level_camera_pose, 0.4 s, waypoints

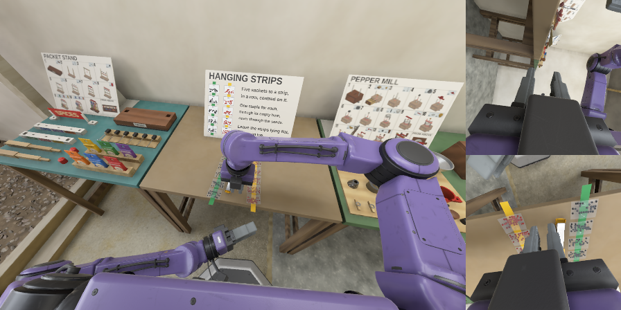R 14 483 257, -1 100 1, -99 -1 17, 16. L 60 544 142, 92 0 38, 0 -100 1, 30. Base. Camera 1306, 0 76 64, 100 0 0
R503621314499600501401499517016 L515636285592500538500400501030 B500500500

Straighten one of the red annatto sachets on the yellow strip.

R519628311500600500401500513016 L515636285592500538499400501030
